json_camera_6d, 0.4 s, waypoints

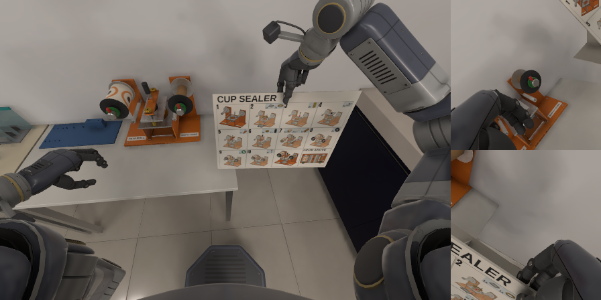R 170 -151 490, 0 74 68, 0 -68 74, 0, tips 12 39 123, 25 51 125, 2 51 125, -10 43 56, -22 42 51. L -350 61 456, 12 29 95, -32 92 -24, 34, tips 14 -22 125, 23 -71 125, 6 -71 126, -10 -40 66, -22 -39 60. Base. Head 0 54. Camera 789, 0 -58 -81
{"right": {"position": [0.170, -0.151, 0.490], "rotation": [-1.000, -0.002, 0.000, 0.001, -0.676, 0.737], "gripper": 0.000, "thumb": [0.012, 0.039, 0.123], "index": [0.025, 0.051, 0.125], "middle": [0.002, 0.051, 0.125], "ring": [-0.010, 0.043, 0.056], "little": [-0.022, 0.042, 0.051]}, "left": {"position": [-0.350, 0.061, 0.456], "rotation": [0.939, 0.280, -0.200, -0.323, 0.916, -0.238], "gripper": 0.034, "thumb": [0.014, -0.022, 0.125], "index": [0.023, -0.071, 0.125], "middle": [0.006, -0.071, 0.126], "ring": [-0.010, -0.040, 0.066], "little": [-0.022, -0.039, 0.060]}, "base": [0.000, 0.000, 0.000], "head": [0.000, 0.949]}

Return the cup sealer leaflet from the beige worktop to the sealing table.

{"right": {"position": [0.170, -0.152, 0.489], "rotation": [-1.000, -0.006, 0.006, 0.009, -0.676, 0.737], "gripper": 0.000, "thumb": [0.018, 0.064, 0.112], "index": [0.021, 0.042, 0.121], "middle": [0.005, 0.039, 0.118], "ring": [-0.010, 0.043, 0.056], "little": [-0.022, 0.042, 0.051]}, "left": {"position": [-0.350, 0.062, 0.456], "rotation": [0.939, 0.281, -0.198, -0.325, 0.915, -0.240], "gripper": 0.034, "thumb": [0.015, -0.022, 0.125], "index": [0.023, -0.071, 0.125], "middle": [0.006, -0.072, 0.126], "ring": [-0.010, -0.040, 0.066], "little": [-0.021, -0.039, 0.060]}, "base": [-0.012, 0.118, 0.021], "head": [0.000, 0.949]}
